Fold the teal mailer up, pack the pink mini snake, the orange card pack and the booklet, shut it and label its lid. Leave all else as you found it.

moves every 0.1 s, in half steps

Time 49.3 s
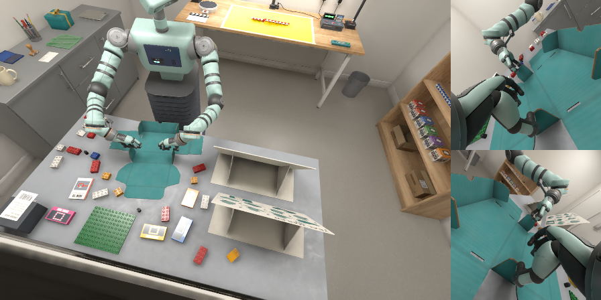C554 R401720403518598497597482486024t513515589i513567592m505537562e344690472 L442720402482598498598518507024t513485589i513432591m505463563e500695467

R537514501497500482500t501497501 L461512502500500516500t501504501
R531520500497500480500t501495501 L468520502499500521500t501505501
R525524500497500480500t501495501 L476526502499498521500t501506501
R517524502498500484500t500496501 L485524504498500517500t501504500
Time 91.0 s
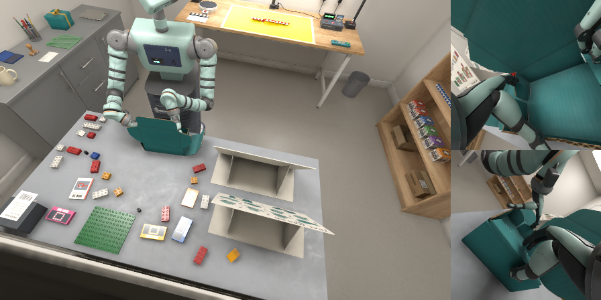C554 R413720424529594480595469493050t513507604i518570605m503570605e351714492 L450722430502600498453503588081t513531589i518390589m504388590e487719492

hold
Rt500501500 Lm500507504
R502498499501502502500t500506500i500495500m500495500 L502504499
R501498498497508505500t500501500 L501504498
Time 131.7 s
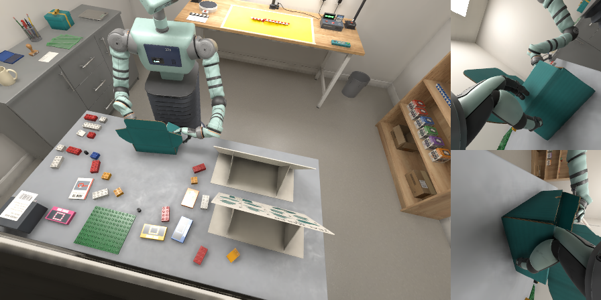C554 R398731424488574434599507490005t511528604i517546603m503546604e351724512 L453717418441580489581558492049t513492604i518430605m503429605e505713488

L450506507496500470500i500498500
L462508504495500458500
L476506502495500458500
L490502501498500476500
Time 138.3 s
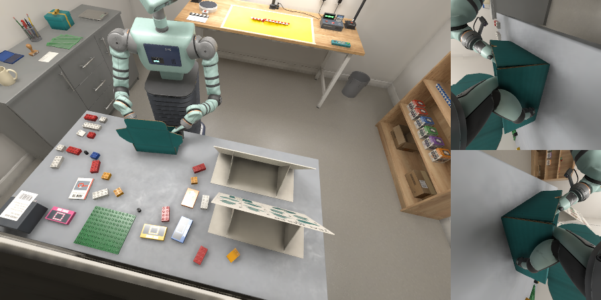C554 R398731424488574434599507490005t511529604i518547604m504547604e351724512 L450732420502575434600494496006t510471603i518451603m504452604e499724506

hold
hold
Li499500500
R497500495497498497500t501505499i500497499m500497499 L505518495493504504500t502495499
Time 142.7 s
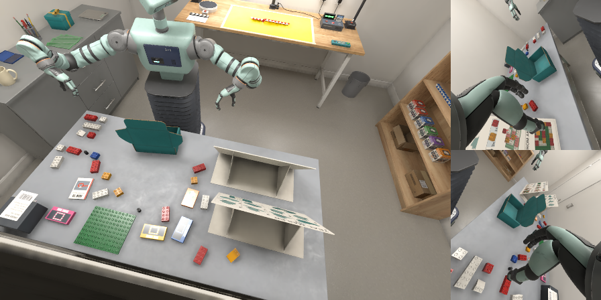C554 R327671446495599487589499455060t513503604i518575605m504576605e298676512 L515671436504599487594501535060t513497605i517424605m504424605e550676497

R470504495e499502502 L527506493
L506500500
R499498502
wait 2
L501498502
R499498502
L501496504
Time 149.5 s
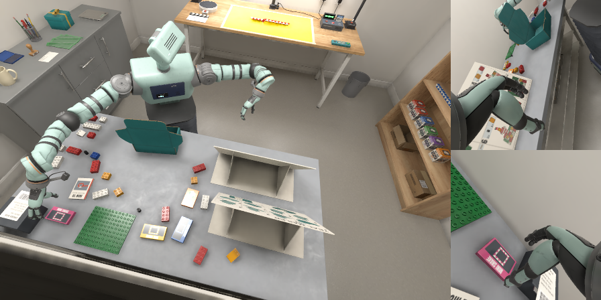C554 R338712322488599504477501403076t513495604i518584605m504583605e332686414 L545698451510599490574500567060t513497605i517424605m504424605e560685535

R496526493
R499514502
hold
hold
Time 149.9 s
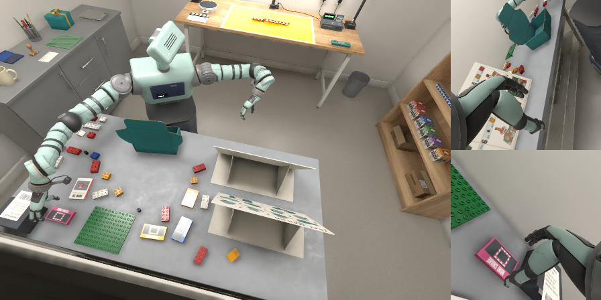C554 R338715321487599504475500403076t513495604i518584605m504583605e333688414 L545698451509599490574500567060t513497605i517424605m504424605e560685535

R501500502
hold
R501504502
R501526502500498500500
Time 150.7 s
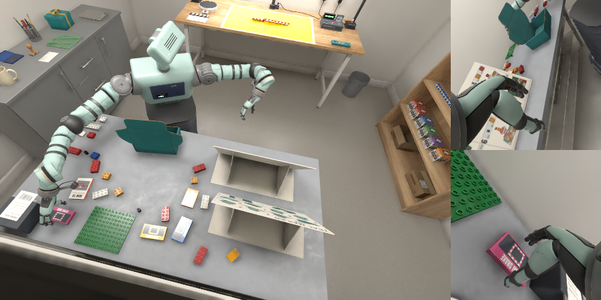C554 R338729321487599503479500402076t513495604i518584605m504583605e332693415 L545698451509599490574500567060t513497605i517424605m504424605e560685535

R501530504
R501520504
R499512502
R499504502
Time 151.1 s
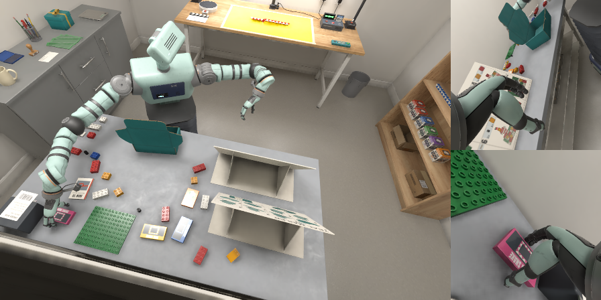C554 R338733321487599503479500402076t513495604i518584605m504583605e332696415 L545698451509599490574500567060t513497605i517424605m504424605e560685535

hold
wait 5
Rt500504500i500496500m500496500
Rt500506500i500495500m500494500
Ri500495500
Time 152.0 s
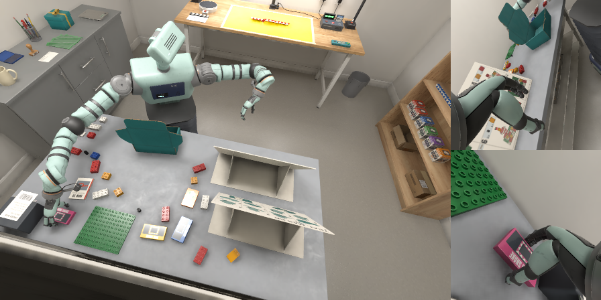C554 R338733321487599503479500402067t513499604i518579605m504579605e332696415 L545698451509599490574500567060t513497605i517424605m504424605e560685535

Rt500505500i500495500m500494500
Rt500505500i500495500m500495500
Rt500505500i500495500m500495500
Rt500505500i500495500m500495500
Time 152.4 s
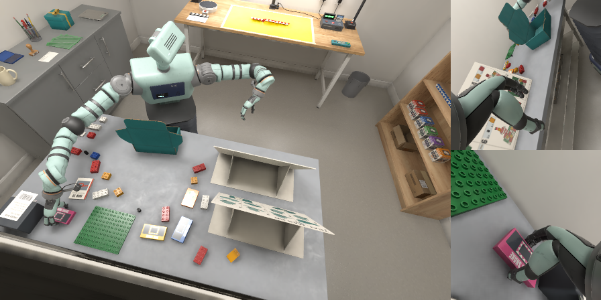C554 R338733321487599503479500402056t513505604i518574605m504573605e332696415 L545698451509599490574500567060t513497605i517424605m504424605e560685535

Rt500505500i500495500m500495500
Rt500505500i500495500m500495500
Rt500501500i500499500m499500500
Rt500506500i500497500m500499500
Rt500511500i500495500m500498500
Rt500514500i500493500m500496500
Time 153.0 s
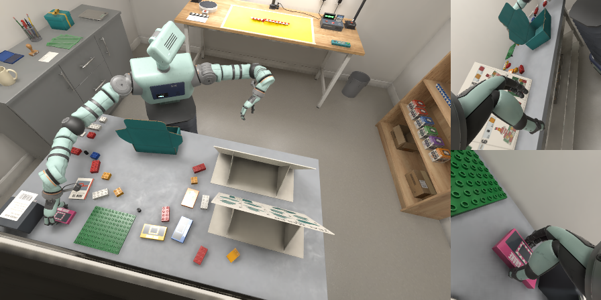C554 R338733321487599503479500402051t513508605i518571605m504571605e332696415 L545698451509599490574500567060t513497605i517424605m504424605e560685535

Rt501512499
Rt501512499i500491499m500494499
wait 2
R499484504 L475496490
R499468504 L453496479
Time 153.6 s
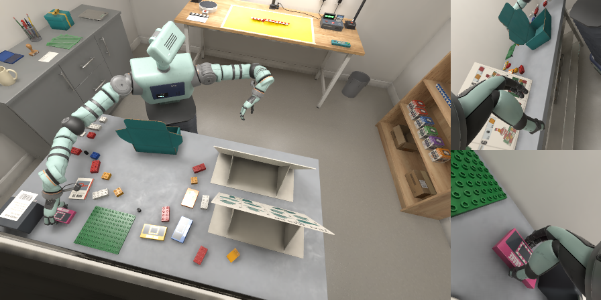C554 R339732321487599503479500402050t513508605i518570605m504570605e332695415 L543698450509599490574500567060t513497605i517424605m504424605e560684534

R499446504 L465498486
R499428504 L487498497
R502414506501498502500
R505408513501494502500
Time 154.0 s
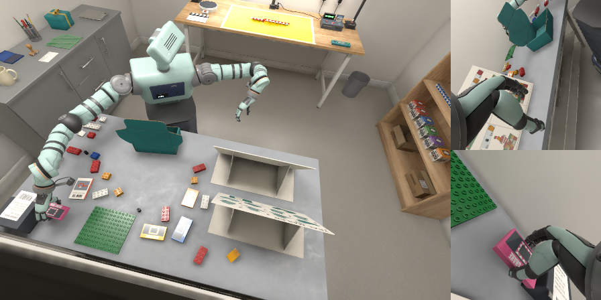C554 R338718322487599503480500402050t513508605i518570605m504570605e332689414 L538698448510599490574499567060t513497605i517424605m504424605e560682533

R515418533500480500500
R522436554499466498500
R527458571499454498500
R532478583500446500500e437480558
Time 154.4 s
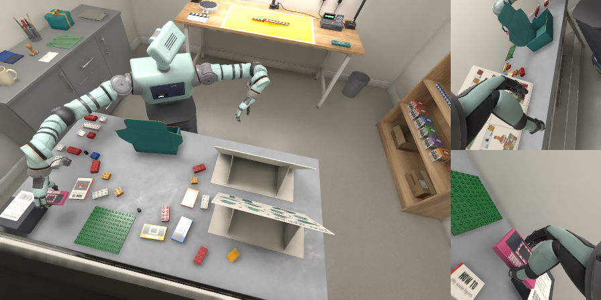C554 R343704332486599499503499400050t513508605i518570605m504570605e323684421 L538698448509599490574500567060t513497605i517424605m504424605e560682533

R537488587502444499500
R537490587502444499500
R537490585501444498500
R535492588501444498500e467468556
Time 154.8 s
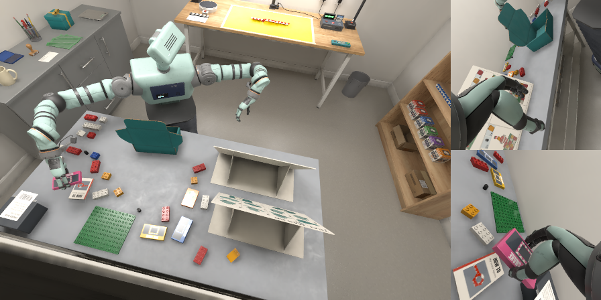C554 R352702350487599493545499410050t513508605i518570605m504570605e311677436 L538698448509599490574500567060t513497605i517424605m504424605e560682532

R537492587502444499500e474478550
R537492587504444499500e480510534
R537492587503444497500
R535490586501444498500
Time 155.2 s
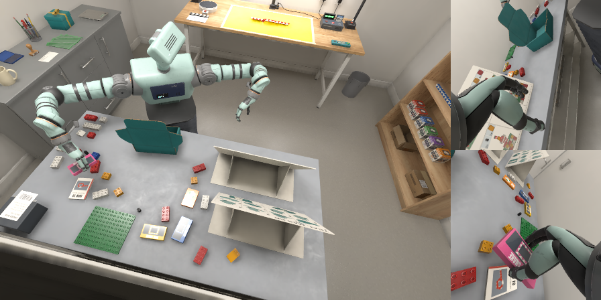C554 R360700369491599488578500437050t513508605i518570605m504570605e306679445 L538698448509599490574500567060t513497605i517424605m504424605e560682532

R533490586502444499500
R535490588502444499500
R537492587504442499500
R533492580504448499500
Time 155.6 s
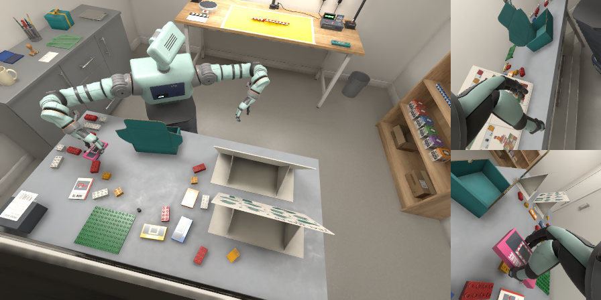C554 R368698387496599486597500475050t513508605i518570605m504570605e304686447 L538698448509599490574500567060t513497605i517424605m504424605e560682532

R519494551502468499500
hold
hold
R499498502
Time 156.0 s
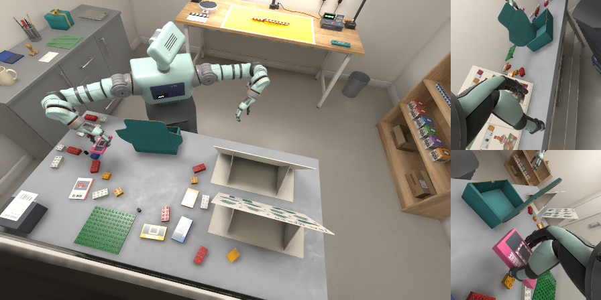C554 R371698394498599486599500489050t513508605i518570605m504570605e304686447 L538698448509599490574500567060t513497605i517424605m504424605e560682532

B500500499
B498503490
B496507473
B493511457
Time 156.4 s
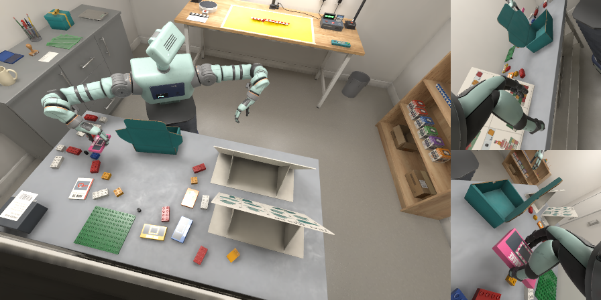C554 R367698397498599487599500485050t513508605i518570605m504570605e302686453 L536698444509599490577500564060t513497605i517424605m504424605e561682528

B491514446
B491516441
B492515445
B493512455
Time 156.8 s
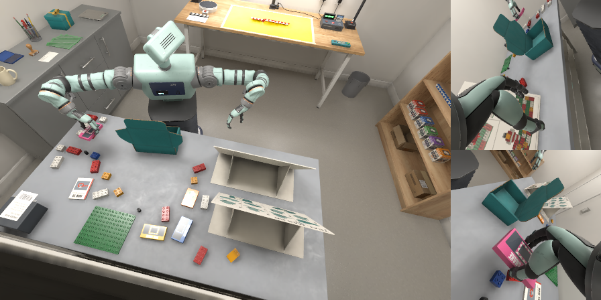C554 R351698414496599487595500469050t513508605i518570605m504570605e297686480 L526698432507599488587500550060t513497605i517424605m504424605e565682510

B495507470
B497504488
B496510499
B491523501
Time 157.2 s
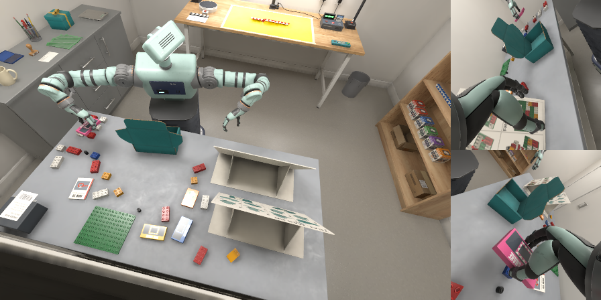C554 R347699419496599487593500464050t513508605i518570605m504570605e298686489 L523698428507599488589499545060t513497605i517424605m504424605e567682505

B485536501
B481545501
L511498510499500502500 B480548501
B481544501
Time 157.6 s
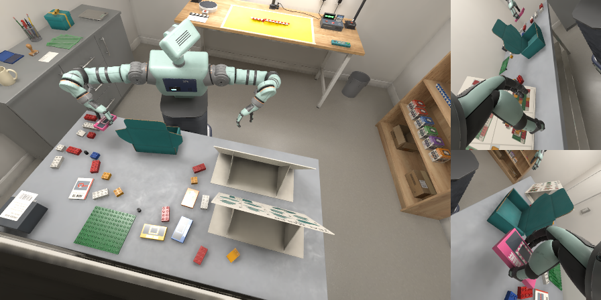C554 R368697429495599487593500464050t513508605i518570605m504570605e316686497 L543698438506599488589500546060t513497605i517424605m504424605e585683514

B485535500
B491522500
L489494497 B497510500
B503511501
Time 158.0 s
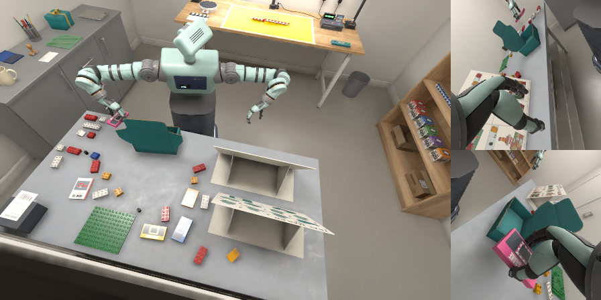C554 R378698434495599487593500464050t513508605i518570605m504570605e326687502 L554698443506599488589500546060t513497605i517424605m504424605e596682519

B507525501
B510539501
L522506505 B512547501
B513549501
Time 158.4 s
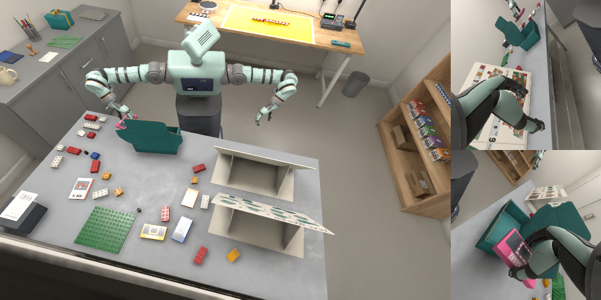C554 R393698430495599487593500464050t513508605i518570605m504570605e342686498 L569698439506599488589500546060t513497605i517424605m504424605e611683516

B512544501
B509532501
B504517500
hold
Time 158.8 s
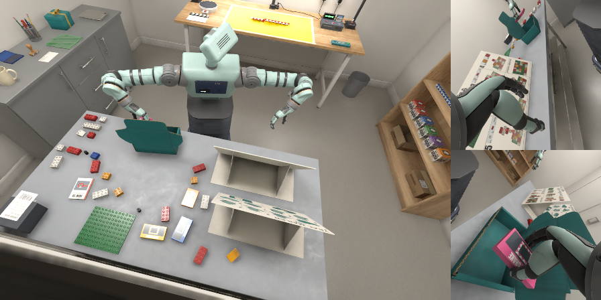C554 R409698426495599487593501464050t513508605i518570605m504570605e357687496 L585699436506599488589500546060t513497605i517424605m504424605e626682513

hold
hold
hold
hold
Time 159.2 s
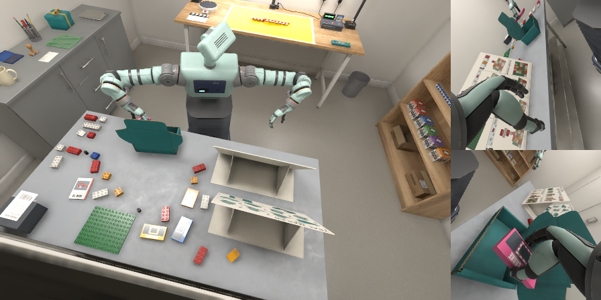C554 R408698427495599487593500464050t513508605i518570605m504570605e357686496 L583698437506599488589500546060t513497605i517424605m504424605e626682513

hold
hold
hold
Rt500513499i499492500m501496500
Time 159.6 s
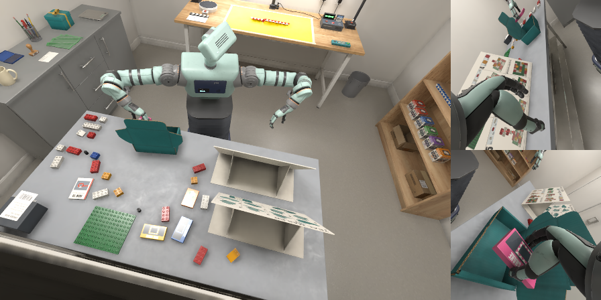C554 R408698427495599487593500464050t513508605i518570605m504570605e357686496 L584698437506599488589500546060t513497605i517424605m504424605e626682513

hold
R511480520500494500500
R528454544500484500500
R530472538500474500500
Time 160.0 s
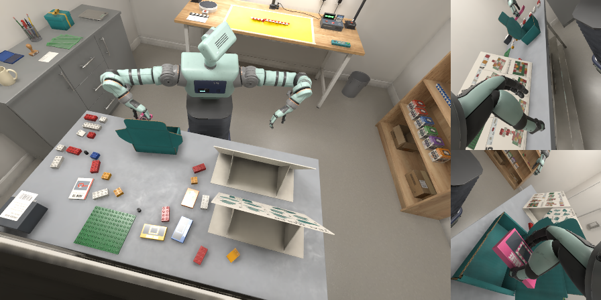C554 R411694431496599487595500470050t512508605i518570605m504570605e357684496 L583698437506599488589500546060t513497605i517424605m504424605e626682513

R519520508500468500500
R505558478500468500500
R495574464500476500500
R492572471500486500500
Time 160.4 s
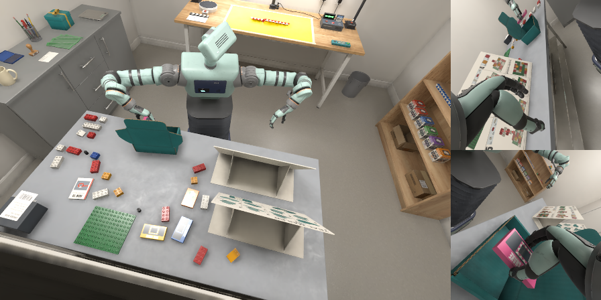C554 R413704428499599487600500491050t512508605i518570605m504570605e357686492 L584698437506599488589500546060t513497605i517424605m504424605e626682513

R494566485500492500500
R497562495
R500558500
R501552502e505548503
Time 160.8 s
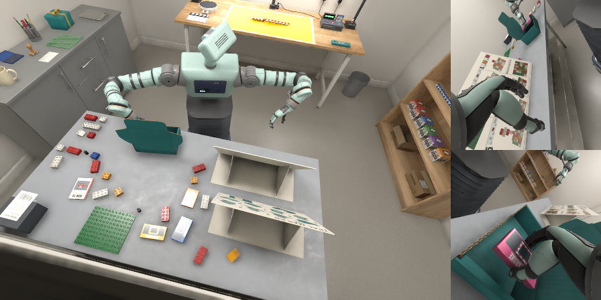C554 R412719425499599487600500495050t512508605i518570605m504570605e358695492 L584698437506599488589500546060t513497605i517424605m504424605e626682513

R499546502498500501500
R499542502
R501536504
R501528504500500500500
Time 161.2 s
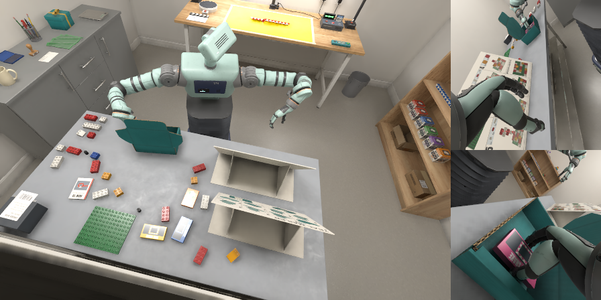C554 R412729425499599486600500495050t512508605i518570605m504570605e359703493 L584698437506599488589500546060t513497605i517424605m504424605e626683513

R501522502
R499512502
R499502502
hold
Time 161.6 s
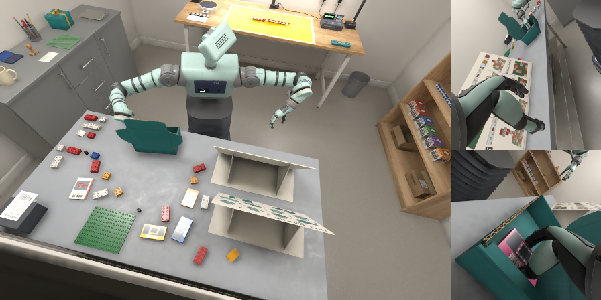C554 R412733426499599486600500495050t512508605i518570605m504570605e360705494 L584698437506599488589500546060t513497605i517424605m504424605e626683513

Rt502513499m500495499
Rt502512499
Rt501506500i500496500m500498500
Rt499500500i500501500m500501500
Rt500499500
Rt500498500i500502500m500502500
Rt500498500i500502500m500502500
Rt500497500i500503500m500503500
Rt500495500i500505500m500506500
Ri500505500
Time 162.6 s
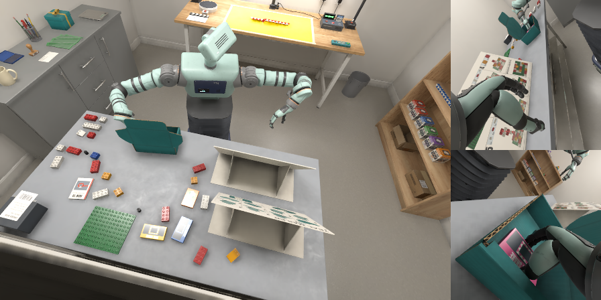C554 R412733426499599486600500495059t512503605i518575606m504575605e360705494 L584698437506599488589500546060t513497605i517424605m504424605e626683513

hold
Rm499501500
hold
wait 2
R501480502t501498500i500501500m500501500
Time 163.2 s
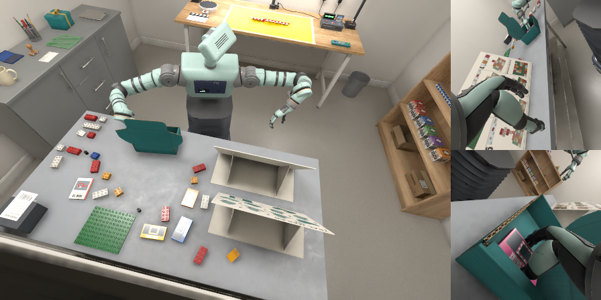C554 R412733426499599486600500495065t512501605i518578606m503578605e360705494 L584698437506599488589500546060t513497605i517424605m504424605e626683513

R501458502
R501438502i500501500
R499424502
R497418503
